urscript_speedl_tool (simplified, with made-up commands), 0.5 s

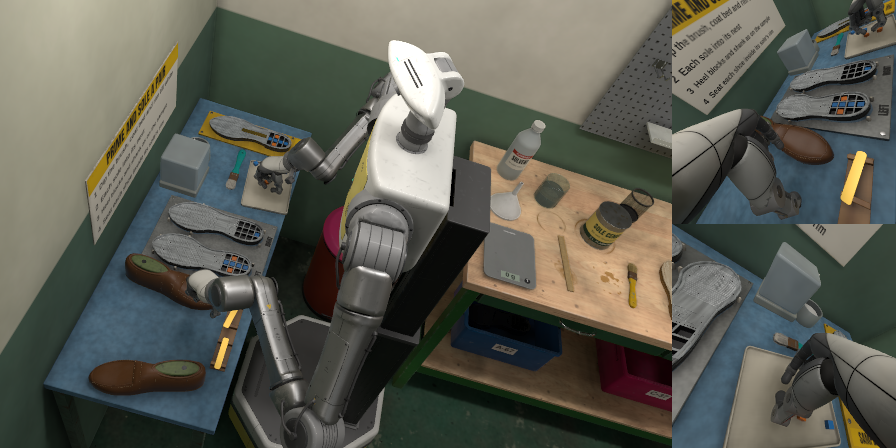R 123 1405 1246, 10 99 -3, -87 10 47, 3, tips 17 36 122, 18 65 124, 7 47 80, -11 44 71. L -17 1335 776, 1 100 0, 63 -1 -77, 45, tips 12 -9 132, 16 -93 134, 7 -47 80, -11 -43 71. Base. Camera 1439, 18 76 62, 97 -24 0

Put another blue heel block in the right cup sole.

right: speedl(in_tool([-0.175, 0.096, 0.006, -0.16, 0.05, 0.23]), a=5)
right: rq_move(246)
right: set_thumb([0.000, 0.000, 0.000])
right: set_index([0.000, 0.000, 0.000])
right: set_middle([0.000, 0.000, 0.000])
right: set_ring([0.000, 0.000, 0.000])
left: speedl(in_tool([0.001, -0.001, 0.000, 0.00, 0.00, 0.00]), a=5)
left: rq_move(145)
left: set_thumb([0.000, 0.000, 0.000])
left: set_index([0.000, 0.000, 0.000])
left: set_middle([0.000, 0.000, 0.000])
left: set_ring([0.000, 0.000, 0.000])
set_base([0.000, 0.000, 0.000])
